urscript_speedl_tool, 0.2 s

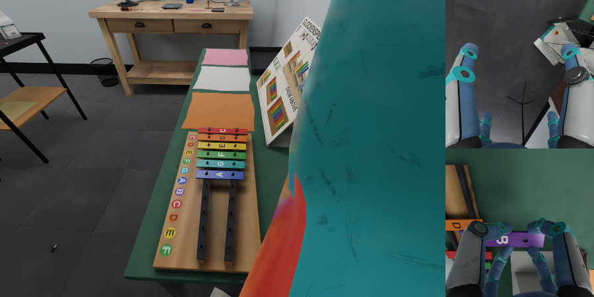R 300 345 327, 1 100 1, -68 0 74, 31, tips 0 -22 122, 22 0 122, 0 22 122, -22 0 122. L -489 -85 -112, 1 100 0, 50 -1 87, 126, tips 0 73 123, 73 0 123, 0 -73 123, -73 0 123. Base. Head -60 45. Camera 423, 0 71 71, 100 0 0

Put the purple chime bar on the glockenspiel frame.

speedl(in_tool([0.163, 0.082, -0.023, 0.00, 0.00, 0.00]), a=5) # right
rq_move(222) # right
set_thumb([0.000, 0.000, 0.000]) # right
set_index([0.000, 0.000, 0.000]) # right
set_middle([0.000, 0.000, 0.000]) # right
set_ring([0.000, 0.000, 0.000]) # right
speedl(in_tool([0.000, 0.000, 0.000, 0.00, 0.00, 0.00]), a=5) # left
rq_move(0) # left
set_thumb([0.000, 0.000, 0.000]) # left
set_index([0.000, 0.000, 0.000]) # left
set_middle([0.000, 0.000, 0.000]) # left
set_ring([0.000, 0.000, 0.000]) # left
set_base([0.000, 0.000, 0.00])
set_head([0.00, 0.00])
